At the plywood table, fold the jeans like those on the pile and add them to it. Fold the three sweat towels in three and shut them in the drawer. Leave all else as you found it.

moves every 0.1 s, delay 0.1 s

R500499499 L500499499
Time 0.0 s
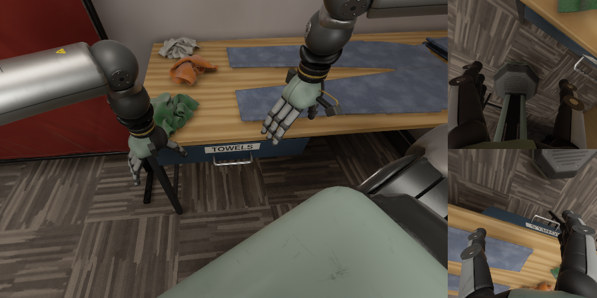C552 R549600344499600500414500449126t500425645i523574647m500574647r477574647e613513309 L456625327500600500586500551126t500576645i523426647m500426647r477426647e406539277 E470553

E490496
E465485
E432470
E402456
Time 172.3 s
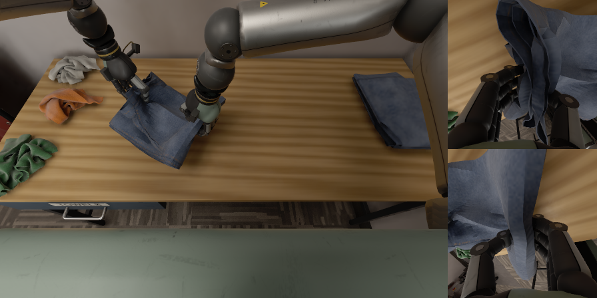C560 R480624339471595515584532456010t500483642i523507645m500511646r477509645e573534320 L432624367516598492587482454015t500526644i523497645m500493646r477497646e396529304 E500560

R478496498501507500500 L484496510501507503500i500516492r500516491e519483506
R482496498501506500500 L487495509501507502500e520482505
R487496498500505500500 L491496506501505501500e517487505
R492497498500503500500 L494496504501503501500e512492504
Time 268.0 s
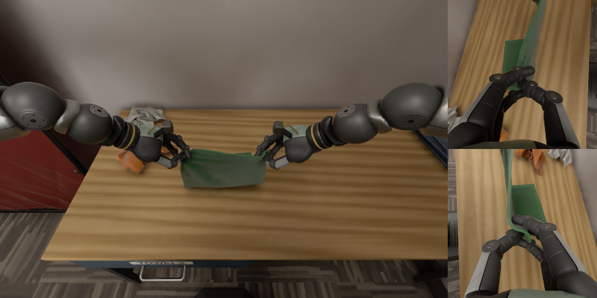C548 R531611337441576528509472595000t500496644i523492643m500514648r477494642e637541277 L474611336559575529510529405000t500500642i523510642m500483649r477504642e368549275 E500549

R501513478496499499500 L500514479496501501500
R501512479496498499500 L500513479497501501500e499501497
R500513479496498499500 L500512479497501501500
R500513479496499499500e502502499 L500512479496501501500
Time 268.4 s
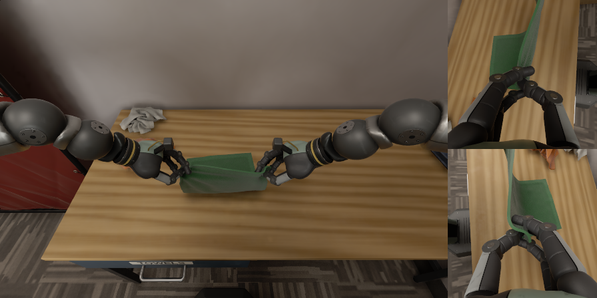C548 R531617328442578523507477597000t500496644i523492643m500514648r477494642e638543275 L474617327558578524508523403000t500500642i523510642m500483649r477504642e367550274 E500549

R500512479496499499500e501501500 L500513479496501501500
R500512479497499499500e500503500 L500513479496501501500
R500513478496499499500 L500513479496502501500
R501513479496499499500 L500513479496502501500
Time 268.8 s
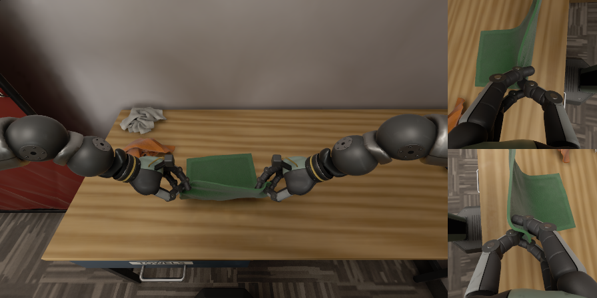C548 R531623319443580518505482598000t500496644i523492643m500514648r477494642e639545275 L474623318557580518507518402000t500500642i523510642m500483649r477504642e367551272 E500549

R501513479496498499500 L500513478496501501500
R500511481497498500500 L500511481497501501500
R500510483497499500500 L500510483497501501500
R500508486 L499508486
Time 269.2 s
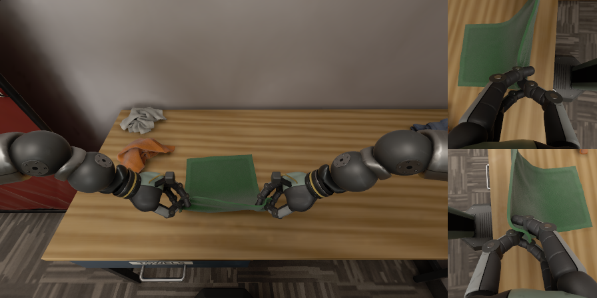C548 R531629310443581512503488599000t500496644i523492643m500514648r477494642e639548274 L474629310557581513504513401000t500500642i523510642m500483649r477504642e366554272 E500549

R501505490498499499500 L499506490498500500500
R501503493 L500503494
hold
R500499499
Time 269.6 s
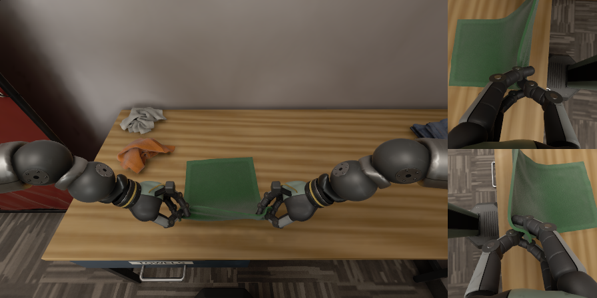C548 R532632306444582509502491600000t500496644i523492643m500514648r477494642e639549274 L474632305557582510504510401000t500500642i523510642m500483649r477504642e366555271 E500549

hold
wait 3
R499499500
hold
R500500499
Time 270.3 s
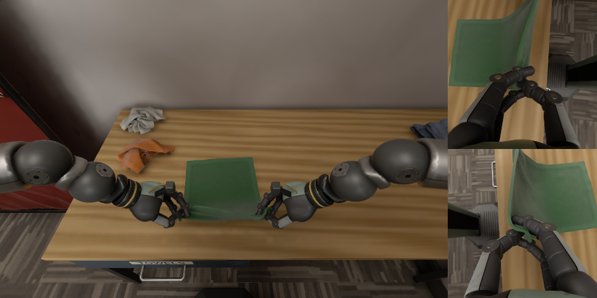C548 R531632306444582509502491600000t500496644i523492643m500514648r477494642e639549274 L474632305557582510504510401000t500500642i523510642m500483649r477504642e366555271 E500549

hold
hold
hold
R500500503499500500500 L499501501499501501500
